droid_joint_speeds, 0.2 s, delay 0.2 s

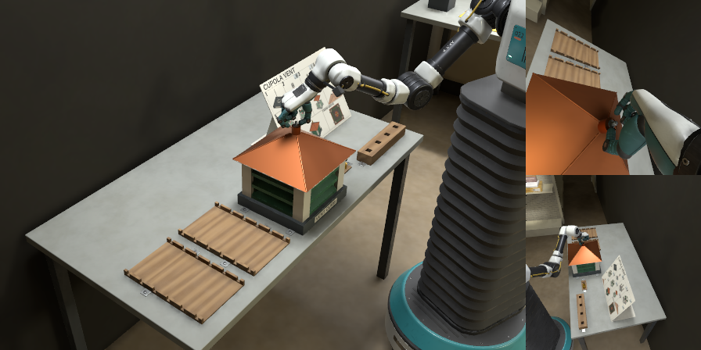R joints 39 7 79 -4 -81 4, 618 -321 277, -1 -11 -99, 98 -17 1, 16, tips 17 25 107, 17 69 108, 6 44 72, -9 40 63, -22 40 56. Torso joints 458. Base. Camera 1499 984 1222, -41 -70 -58, -86 50 1

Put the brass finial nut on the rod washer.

[0.17, 0.01, 0.10, 0.01, -0.26, -0.04, 0.86, 0.005, 0.009, 0.000, 0.000, -0.005, 0.001, 0.000, 0.000, 0.000, 0.000, 0.000, 0.000, 0.000, 0.000, 0.000, 0.000, 0.000, 0.000, 0.00]
